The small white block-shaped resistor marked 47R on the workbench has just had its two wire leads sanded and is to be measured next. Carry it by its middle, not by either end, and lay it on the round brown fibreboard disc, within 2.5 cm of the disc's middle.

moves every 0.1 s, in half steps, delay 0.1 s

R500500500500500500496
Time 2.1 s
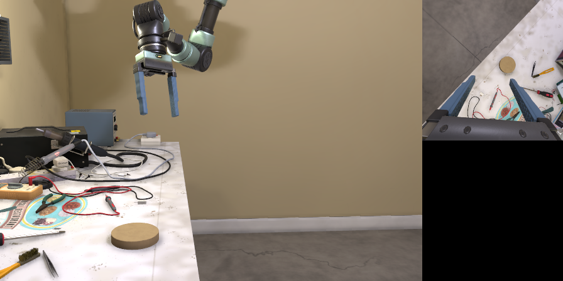C511 R472531492515593467428487432080e490495579

R496504504498486506500
R490508510495464514496
R483512515491442522500e481494523
R479516519489424529496e466488536
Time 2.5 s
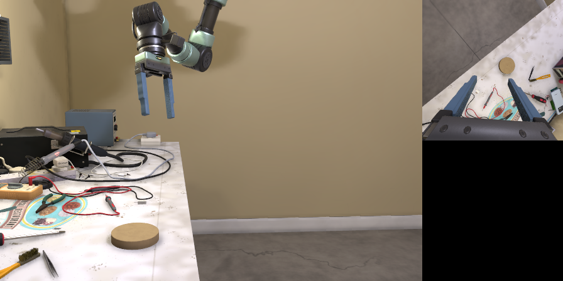C511 R471532493514593467443480421072e490495580

R479522523490414535500e458482544
R481524523490412539496e454478548
R483526523492412538500
R485526523494414540496
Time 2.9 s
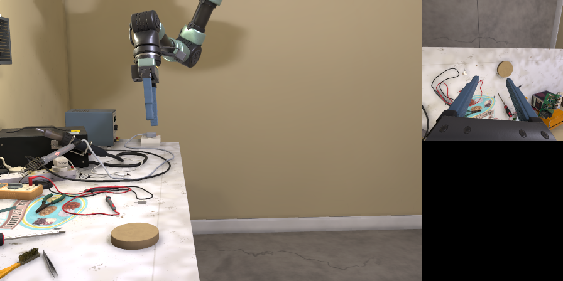C511 R466537498509594467508466406064e481492589

R487528521496414542500
R487530521498414544496
R489530521500416546500
R493530518504418546496
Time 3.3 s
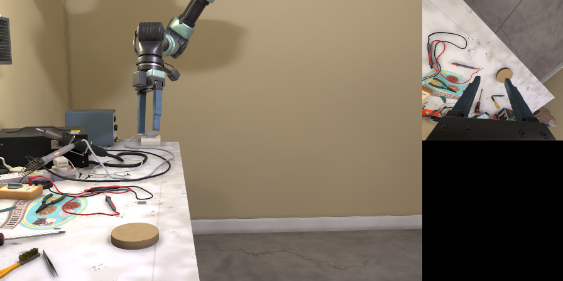C511 R463543503499595468573478435056e470484598

R495532518508418548500
R495532516512418547496
R497532516516420549500
R497534516520422551496
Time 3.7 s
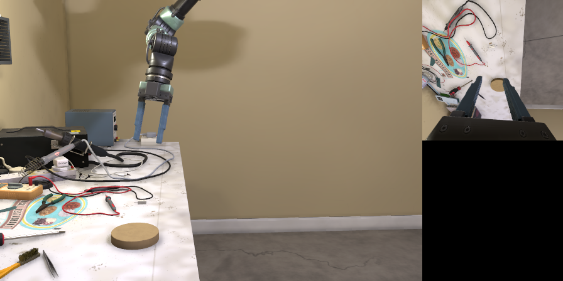C511 R462550506484594470599514491048e460475599

R499534514524424551500
R501532514528426551496
R503532514535430552500
R503532512539432552496
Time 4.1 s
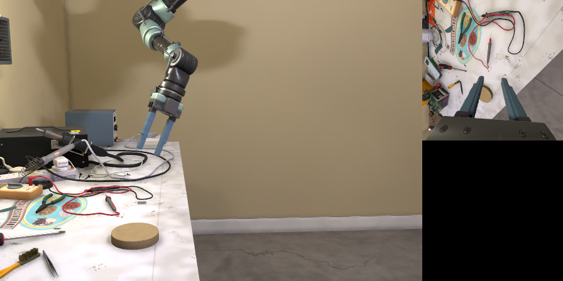C511 R462559510461588474568547557040e451469584

R503532512545434552500
R505532512548438552500
R507534512554442551500
R506532510558446551500
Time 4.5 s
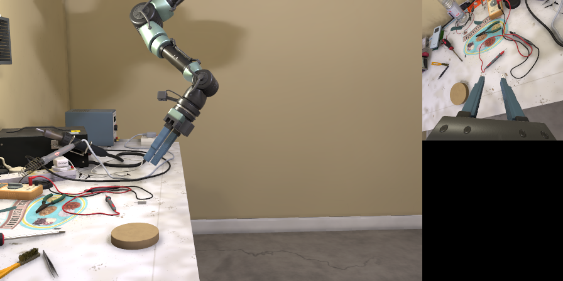C511 R463566513439577480513534593036e456471563

R506528508554456545500
R506522508546468534500
R504512506529482521500
R502504502
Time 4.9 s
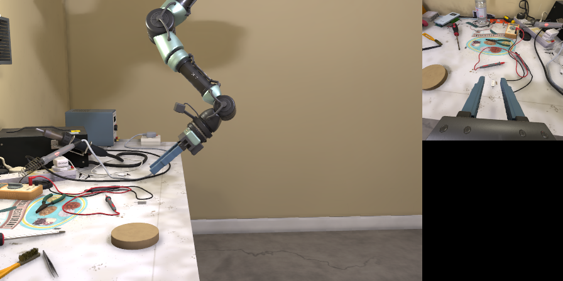C511 R464571514425564486483503599036e466476552

R500502500502500502500
hold
hold
hold
R500506500
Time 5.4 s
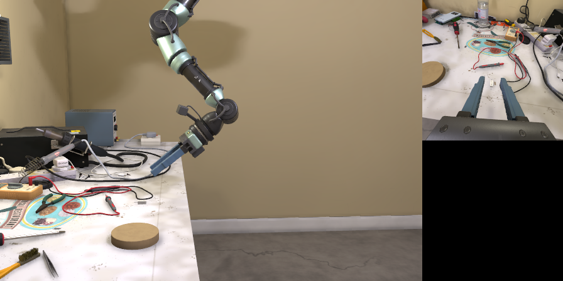C511 R464571514423563487482500598036e468477550

R500520500e500516496
R502534500e498532496
R500540500e496540500
R500538500e496538500
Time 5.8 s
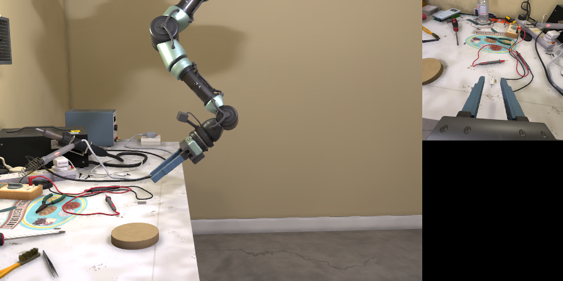C511 R464577514423563486482500598036e469481550

R500526500e496526500
hold
hold
hold
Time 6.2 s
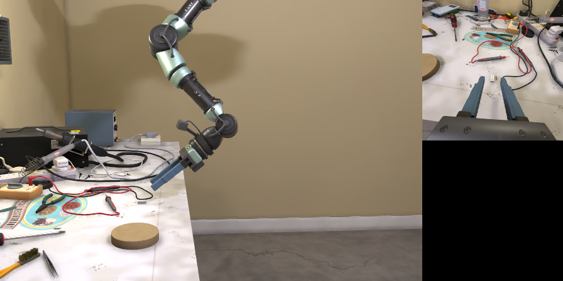C511 R464581514423563486482500598036e468487550

hold
R486510499500500500494
R472520495500500500488
R468528496
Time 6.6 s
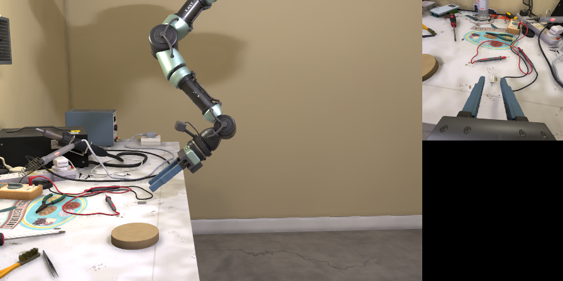C511 R462582514423563486482500598028e468487550

R472534495e509514514
R480532497e511518518
R486524499e511514514
R492514498e506508508
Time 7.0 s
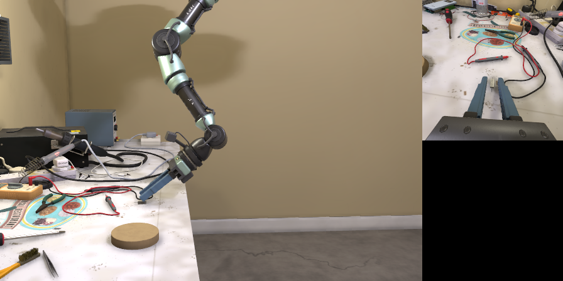C511 R457589513423563487483500598024e470490552

R496508498e504504504
hold
R500502500
R500502500500498500476
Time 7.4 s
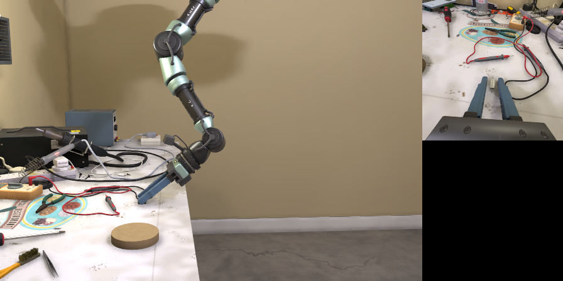C511 R456591513423563486482500598024e471491553

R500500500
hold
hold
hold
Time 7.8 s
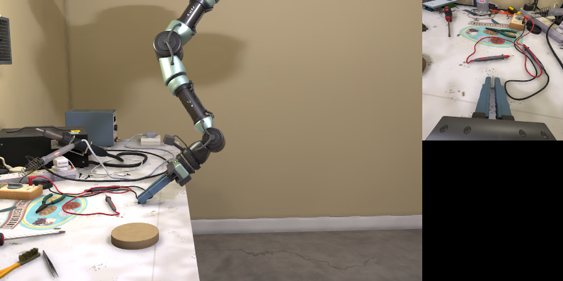C511 R456591513423563486482500598008e471491553

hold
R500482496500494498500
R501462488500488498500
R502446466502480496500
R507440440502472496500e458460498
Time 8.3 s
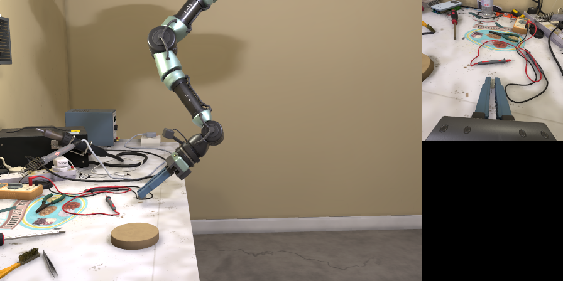C511 R456585511426564481475500597009e467488553

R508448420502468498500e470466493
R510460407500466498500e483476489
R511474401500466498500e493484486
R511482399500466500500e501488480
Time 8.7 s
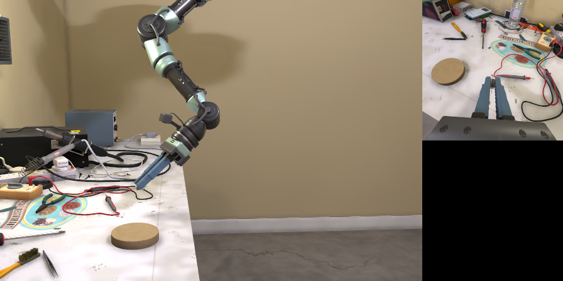C511 R458575493434566465453500588009e460480551

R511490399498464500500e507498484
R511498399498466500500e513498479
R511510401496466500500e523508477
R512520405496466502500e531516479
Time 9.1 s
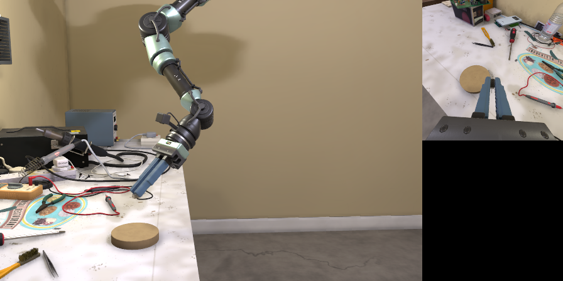C511 R461573470444565448432500573009e462479547

R509528428496472502500e535518480
R506532452498480502500
R503526476498488500500
R502518492498492500500
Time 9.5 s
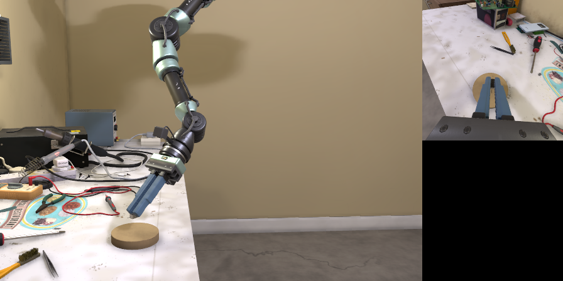C511 R462580456454563437419500559008e471483541

hold
R500502502
hold
hold
R500512500
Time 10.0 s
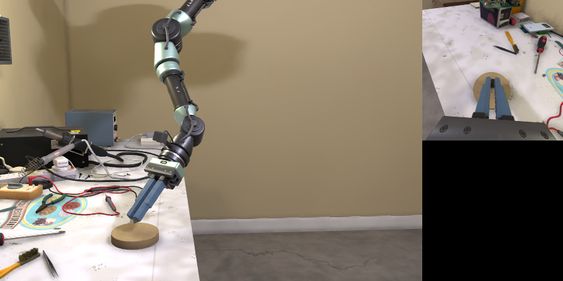C511 R462581456455563436418500557008e471484541

R500522500
R502520502
R500514502
R500510502
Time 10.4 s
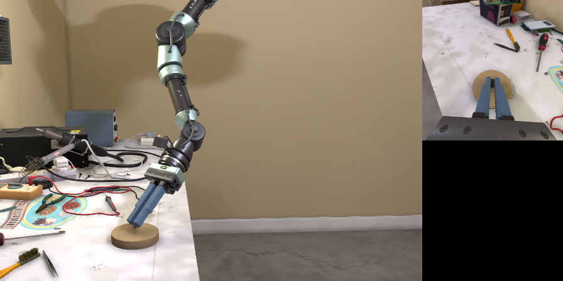C511 R463584456455563436418500557008e475486541

R502508500
hold
hold
hold
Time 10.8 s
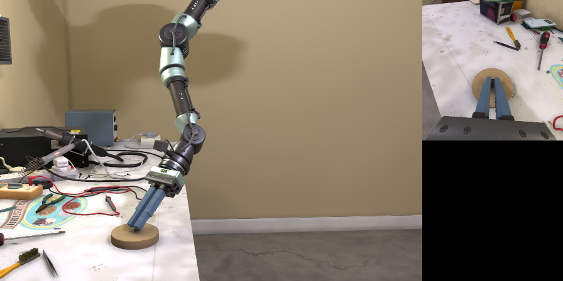C511 R463586456455563436418500557008e476487541

R498500500500500500516
hold
hold
hold
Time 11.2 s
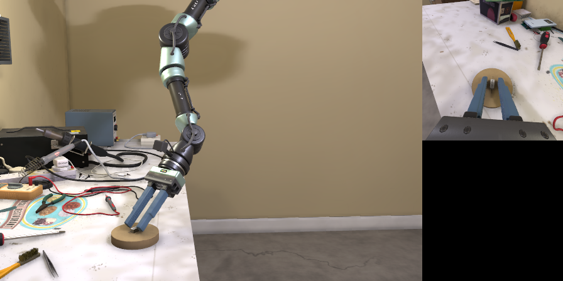C511 R463586456455563436418500557024e476487541

R502490502500500500528
R504474508
R511456514500500500540
R517438523500500500528
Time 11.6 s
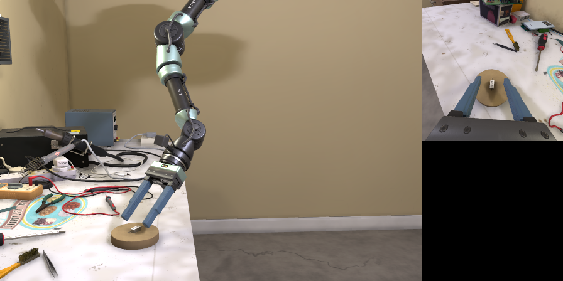C511 R463582457455563436418500557059e473485542

R521430531
R524430535
R524440535
R519456527
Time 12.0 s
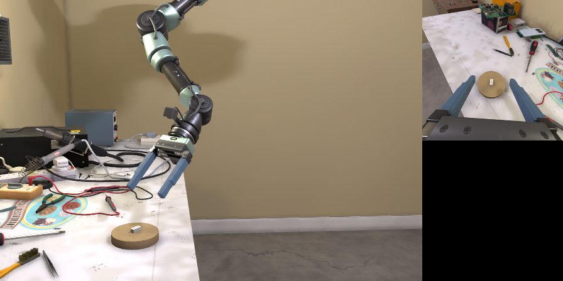C511 R469565465456563436418500557080e459476548

R513474517
R506490506
R502498500
R500500500
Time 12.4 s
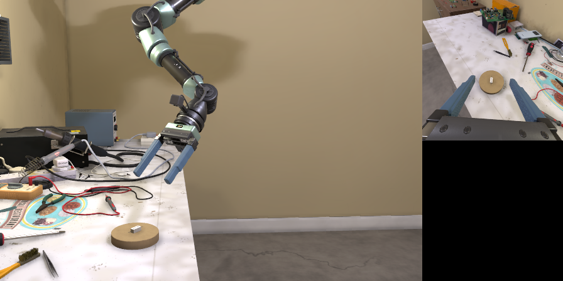C511 R470562467456563436418500557080e457475550

hold
hold
hold
hold
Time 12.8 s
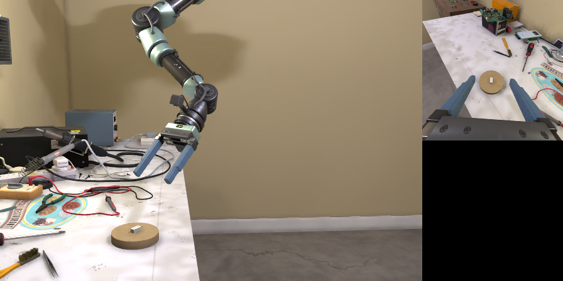C511 R470562467455563436418500557080e457475550

hold
hold
hold
hold
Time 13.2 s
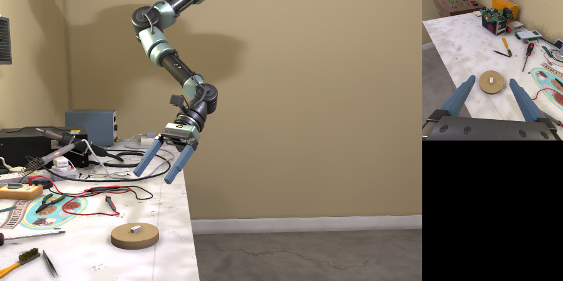C511 R470562467455563436418500557080e457475550

done
